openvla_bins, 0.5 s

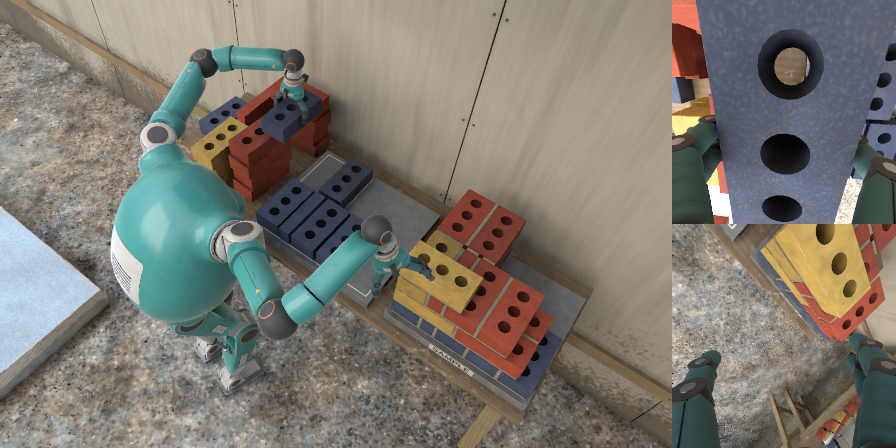R 170 152 1434, 33 59 74, 92 -37 -12, 126, tips 0 -75 146, 12 74 147, -12 74 147. L -159 -395 1998, -9 57 82, 78 55 -29, 96, tips 0 61 146, 12 -53 147, -12 -53 146. Base. Camera 1704, 4 -59 -80

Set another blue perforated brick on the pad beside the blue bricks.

128 128 128 128 128 128 255 128 128 128 128 128 128 128 128 128 202 167 146 129 126 126 164 128 128 128 128 128 128 128 128 128 128 128 128
